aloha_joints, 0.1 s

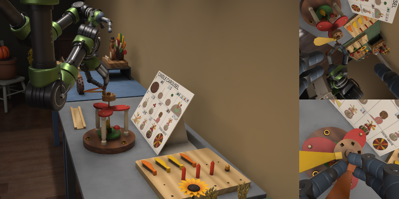R joints -25 -7 128 18 -100 92, 444 -72 277, 47 -20 -86, 29 -88 37, 2, tips 0 -10 145, 12 6 145, -12 11 147. L joints 12 37 76 86 -99 147, 623 129 449, -31 -72 -62, 49 -68 55, 70, tips 0 44 145, 12 -43 146, -12 -43 146. Torso joints 765. Base. Camera -493 -1123 685, 73 61 -32, 65 -76 3
[0.202, 0.646, 1.325, 1.507, -1.730, 2.564, 0.55, 0.000, 0.044, 0.145, 0.012, -0.043, 0.146, -0.012, -0.043, 0.146, -0.444, -0.121, 2.234, 0.306, -1.741, 1.600, 0.02, 0.000, -0.010, 0.145, 0.012, 0.006, 0.145, -0.012, 0.011, 0.147, 0.765, 0.000, 0.000, 0.000]

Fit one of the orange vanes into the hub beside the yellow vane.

[0.202, 0.646, 1.325, 1.507, -1.730, 2.564, 0.56, 0.000, 0.045, 0.145, 0.012, -0.043, 0.146, -0.012, -0.043, 0.146, -0.430, -0.122, 2.221, 0.324, -1.741, 1.582, 0.00, 0.000, -0.005, 0.143, 0.012, 0.006, 0.145, -0.012, 0.003, 0.143, 0.765, 0.000, 0.000, 0.000]
